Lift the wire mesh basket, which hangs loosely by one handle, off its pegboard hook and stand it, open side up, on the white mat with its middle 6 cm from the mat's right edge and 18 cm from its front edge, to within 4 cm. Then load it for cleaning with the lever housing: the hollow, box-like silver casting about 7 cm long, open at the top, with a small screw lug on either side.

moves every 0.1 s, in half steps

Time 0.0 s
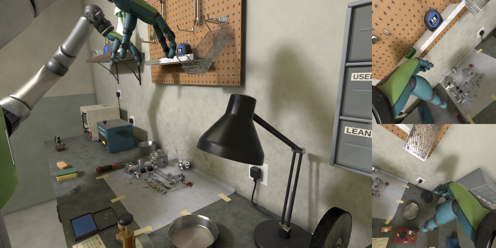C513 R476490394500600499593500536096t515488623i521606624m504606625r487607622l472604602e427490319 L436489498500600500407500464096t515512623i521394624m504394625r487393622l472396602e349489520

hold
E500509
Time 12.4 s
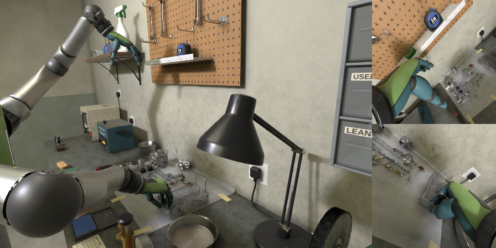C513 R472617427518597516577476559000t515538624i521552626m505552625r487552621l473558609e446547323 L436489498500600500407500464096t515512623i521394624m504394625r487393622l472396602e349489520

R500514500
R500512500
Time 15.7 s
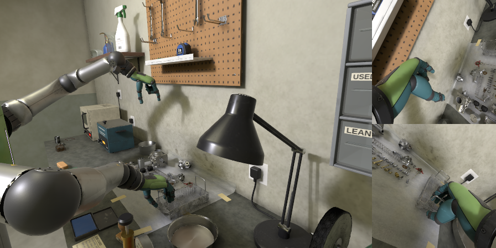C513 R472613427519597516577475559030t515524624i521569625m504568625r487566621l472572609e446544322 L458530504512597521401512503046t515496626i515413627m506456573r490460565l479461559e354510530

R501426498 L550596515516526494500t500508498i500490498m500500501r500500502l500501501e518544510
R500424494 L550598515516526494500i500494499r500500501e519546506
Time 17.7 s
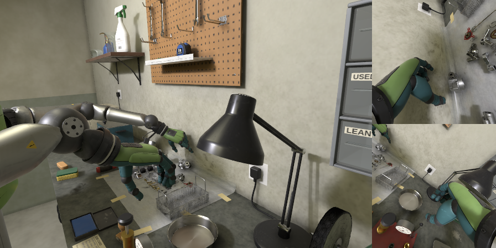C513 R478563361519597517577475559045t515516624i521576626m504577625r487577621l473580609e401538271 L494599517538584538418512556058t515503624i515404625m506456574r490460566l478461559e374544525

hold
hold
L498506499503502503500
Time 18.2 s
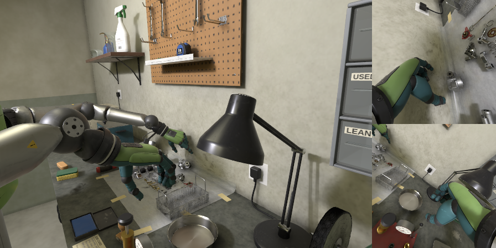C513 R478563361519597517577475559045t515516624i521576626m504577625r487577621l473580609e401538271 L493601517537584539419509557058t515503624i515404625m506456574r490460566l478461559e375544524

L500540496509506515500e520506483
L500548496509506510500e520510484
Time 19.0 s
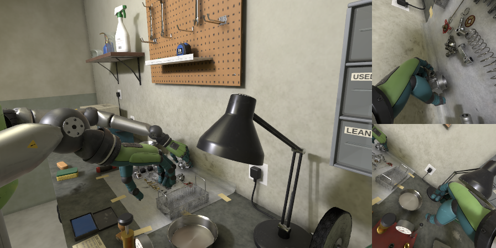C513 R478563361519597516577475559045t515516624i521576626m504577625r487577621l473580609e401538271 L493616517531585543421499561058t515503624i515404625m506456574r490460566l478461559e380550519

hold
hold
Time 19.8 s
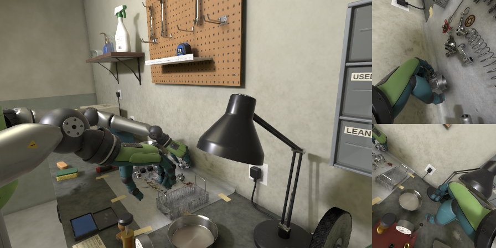C513 R478563361519597517577475559045t515516624i521576626m504577625r487577621l473580609e401538271 L494616517531585543421499561048t515496624i515410625m506456574r490460566l478461559e380550519

Lt500495500i500505500
Lt500495500i500505500
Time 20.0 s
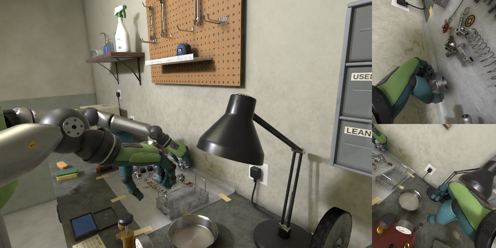C513 R478563361519597517577475559045t515516624i521576626m504577625r487577621l473580609e401538271 L494616517531585543421499561044t515493624i515413625m506456574r490460566l478461559e380550519

Lt500495500i500505500
Lt500497500i500503500
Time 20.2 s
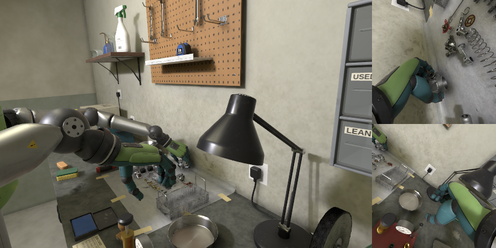C513 R478563361519597517577475559045t515516624i521576626m504577625r487577621l473580609e401538271 L494616517531585543421499561042t515492624i515414625m506456574r490460566l478461559e380550519

Lt500491500i501509500m500500498r500500498l501499499
Lt500484499i501516499m500500497r500500497l501499497
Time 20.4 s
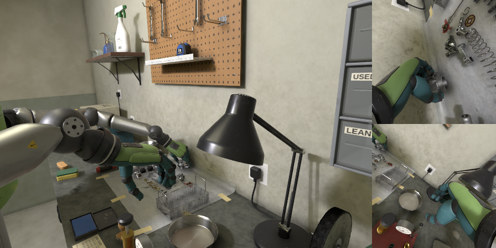C513 R478563361519597517577475559045t515516624i521576626m504577625r487577621l473580609e401538271 L494616517531585543421499561042t515492624i515415625m506456574r490460566l478461559e380550519

Lt500482499i501518499
Lt501481498i501518498m500500497r500500497l501500497
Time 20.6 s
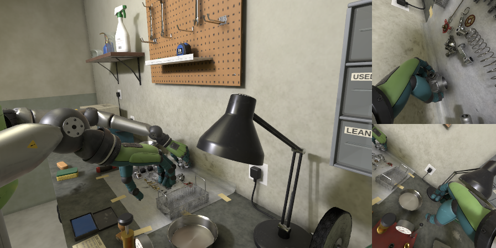C513 R478563361519597517577475559045t515516624i521576626m504577625r487577621l473580609e401538271 L494616517531585543421499561040t515491624i515417625m506456571r490460563l479460557e380550519

Lt501481498m500500497r500500497
L498492499m500500497l500500498
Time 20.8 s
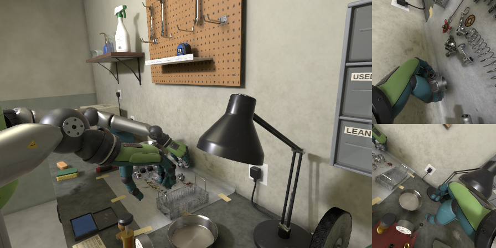C513 R478563361519597517577475559045t515516624i521576626m504577625r487577621l473580609e401538271 L494616517531585543421499561039t515490624i515417625m506456569r490460562l479461556e380550519

L498480499m500500497r500500497l500500498
L498464499
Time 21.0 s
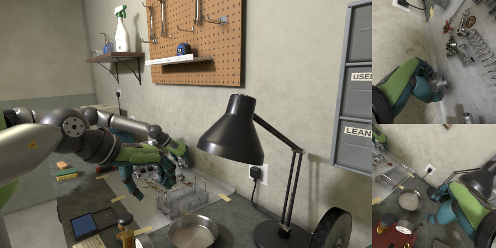C513 R478563361519597517577475559045t515516624i521576626m504577625r487577621l473580609e401538271 L493615517531585543421499561039t516490625i515417625m506456568r490460560l479460554e379549520

L497446497m501500497r500499497l500499498
L495434496e491460511
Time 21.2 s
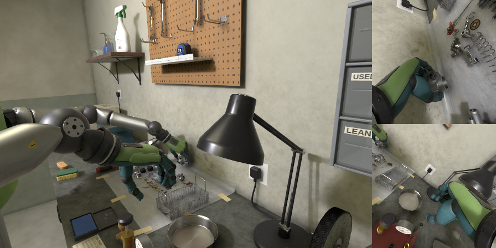C513 R478563361519597517577475559045t515516624i521576626m504577625r487577621l473580609e401538271 L493611517531585543421499561039t516490625i515417625m506456567r490460559l479460554e379547521

L493426495m500500497l500499498e489456511
L495440496m500499498r499499499e490468509
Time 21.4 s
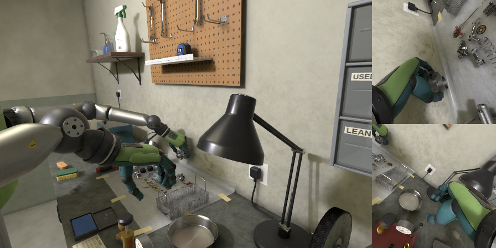C513 R478563361519597517577475559045t515516624i521576626m504577625r487577621l473580609e401538271 L492601516531585543421499561039t516490625i515417625m507456565r490459558l479459552e377542522

L497458497e494480504
L498478499e497488503
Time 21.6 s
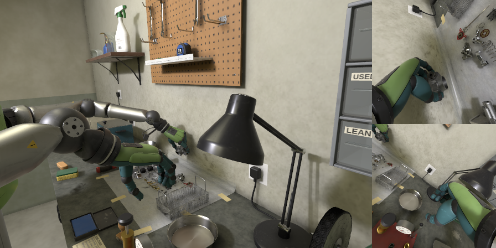C513 R478563361519597517577475559045t515516624i521576626m504577625r487577621l473580609e401538271 L492596515531585543421499561039t516490625i515417625m507455563r490459557l478459552e377539523

L500490500r500499499l500499499
L500498500
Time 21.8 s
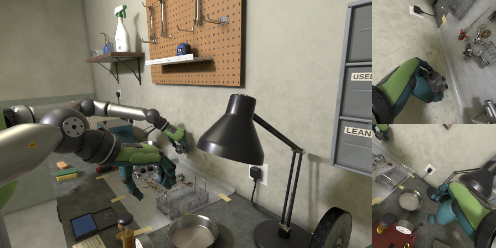C513 R478563361519597517577475559045t515516624i521576626m504577625r487577621l473580609e401538271 L492595515531585543421499561040t516490625i515417625m507455563r490459557l478459552e376539523

hold
hold
L500500489500494500500
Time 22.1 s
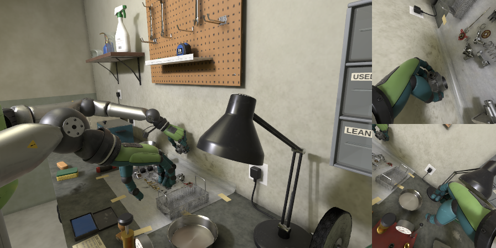C513 R478563361519597517577475559045t515516624i521576626m504577625r487577621l473580609e401538271 L492595515531585543421499561040t516490625i515417625m507455563r490458556l478458551e376539523

L501498477500488500500
L502496455500480500500
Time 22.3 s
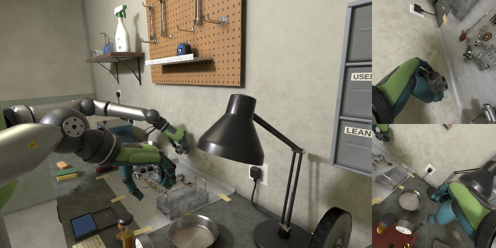C513 R478563361519597516577475559045t515516624i521576626m504577625r487577621l473580609e401538271 L492595513529585544418499557040t516490625i515417625m507455563r490458556l478458551e377537522

L502494438500472500500
L503494430500468500500
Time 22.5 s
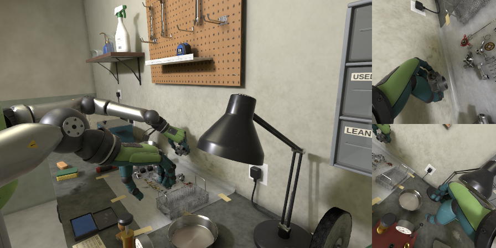C513 R478563361519597516577475559045t515516624i521576626m504577625r487577621l473580609e401538271 L492595507525585547413498549040t516490625i515417625m507455563r490458556l478458551e380535520

L502494427500464500500e538482462
L502494427501464498500e543484455
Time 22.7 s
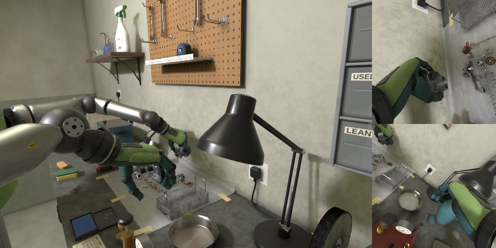C513 R478563361519597516577475559045t515516624i521576626m504577625r487577621l473580609e401538271 L492594499518585550407498537040t516490625i515417625m507455563r490458556l478458551e384533516

L504494424501464498500e546488448
L503494425500464500500e546494441
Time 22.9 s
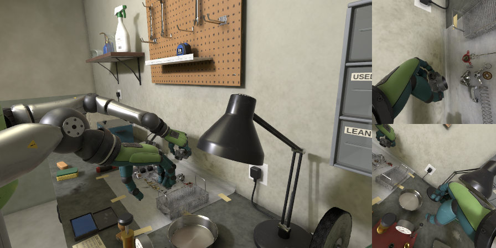C513 R478563361519597516577475559045t515516624i521576626m504577625r487577621l473580609e401538271 L492594491512585552403499524040t516490625i515417625m507455563r490458556l478458551e389532510

L503494425499464502500e547496435
L503496425499466502500e547498431
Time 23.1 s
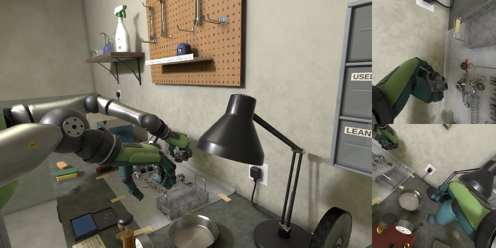C513 R478563361519597516577475559045t515516624i521576626m504577625r487577621l473580609e401538271 L492593483504585553401499510040t516490625i515417625m507455563r490458556l478458551e394532503

L503496425500464500500e544500425
L503496425500464500500e543502418
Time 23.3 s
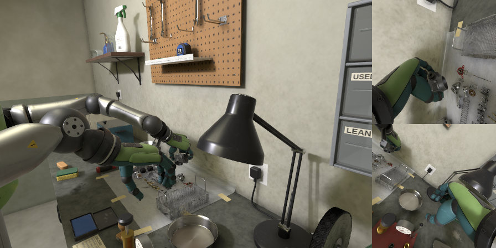C513 R478563361519597516577475559045t515516624i521576626m504577625r487577621l473580609e401538271 L492593477499585553400499501040t516490625i515417625m507455563r490458556l478458551e399532495

L502494427500464500500
L502494427500464500500
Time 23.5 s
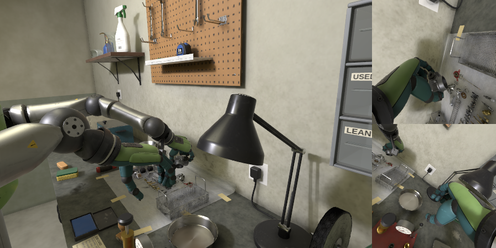C513 R478563361519597516577475559045t515516624i521576626m504577625r487577621l473580609e401538271 L492592467490585552401499483040t516490625i515417625m507455563r490458556l478458551e403532486

L502496427500466500500e530530408
L501502426500470500500e525546411
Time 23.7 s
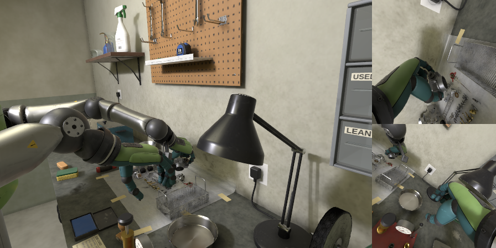C513 R478563361519597516577475559045t515516624i521576626m504577625r487577621l473580609e401538271 L492591459484585550405499470040t516490625i515417625m507455563r490458556l478458551e407535476

L500508428502476501500e518548410
L501516431502484501500e512542416
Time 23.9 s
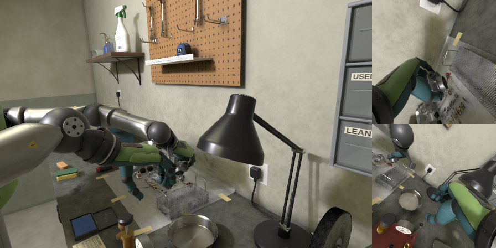C513 R478563361519597516577475559045t515516624i521576626m504577625r487577621l473580609e401538271 L492592453480585549407499463040t516490625i515417625m507455563r490458556l478458551e409540466

L501520435e504534428
L500518452500498500500e501526451
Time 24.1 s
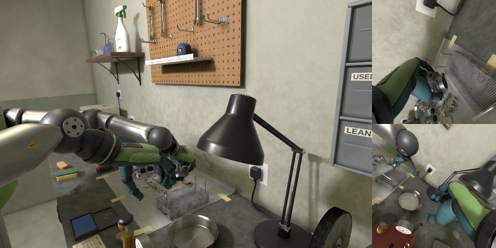C513 R478563361519597516577475559045t515516624i521576626m504577625r487577621l473580609e401538271 L492594443477585548409499458040t516490625i515417625m507455563r490458556l478458551e409544458

L499512471e499516471
L500506485e499508487
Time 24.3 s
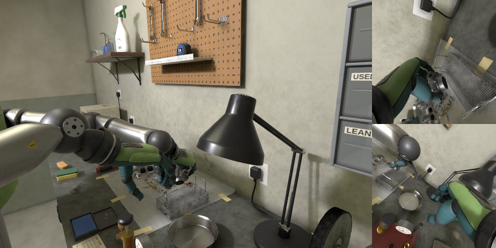C513 R478563361519597516577475559045t515516624i521576626m504577625r487577621l473580609e401538271 L492596440477585548409499458040t516490625i515417625m507455563r490458556l478458551e409546454

hold
hold
